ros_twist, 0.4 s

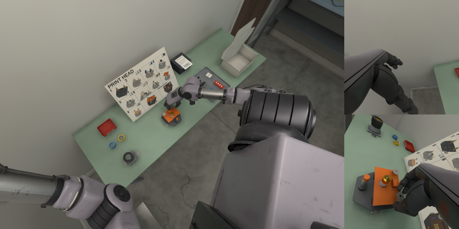R 334 -412 933, -1 0 -100, 83 56 -1, 27, tips 15 26 124, 22 68 126, 5 68 125, -11 40 66, -27 38 59. L 606 140 1349, 0 0 -100, -100 0 0, 96, tips 15 12 123, 26 -105 124, 5 -106 125, -16 -106 122, -40 -102 103. Base. Head -66 68. Camera 183 -52 1764, 15 -34 -93, -92 -40 0

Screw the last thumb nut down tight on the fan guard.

right_twist: {linear: {x: 0.000, y: 0.000, z: 0.000}, angular: {x: 0.00, y: 0.00, z: 0.00}}
right_gripper: {position: 0.016}
right_thumb: {thumb_x: 0.000, thumb_y: 0.011, thumb_z: 0.000}
right_index: {index_x: -0.003, index_y: -0.020, index_z: 0.000}
right_middle: {middle_x: 0.000, middle_y: -0.017, middle_z: 0.000}
right_ring: {ring_x: 0.000, ring_y: 0.000, ring_z: 0.000}
right_little: {little_x: 0.000, little_y: 0.000, little_z: 0.000}
left_twist: {linear: {x: 0.000, y: 0.000, z: 0.000}, angular: {x: 0.00, y: 0.00, z: 0.00}}
left_gripper: {position: 0.096}
left_thumb: {thumb_x: 0.000, thumb_y: 0.000, thumb_z: 0.000}
left_index: {index_x: 0.000, index_y: 0.000, index_z: 0.000}
left_middle: {middle_x: 0.000, middle_y: 0.000, middle_z: 0.000}
left_ring: {ring_x: 0.000, ring_y: 0.000, ring_z: 0.000}
left_little: {little_x: 0.000, little_y: 0.000, little_z: 0.000}
cmd_vel: {linear: {x: 0.000, y: 0.000}, angular: {z: 0.000}}
head: {pan: 0.00, tilt: 0.00}
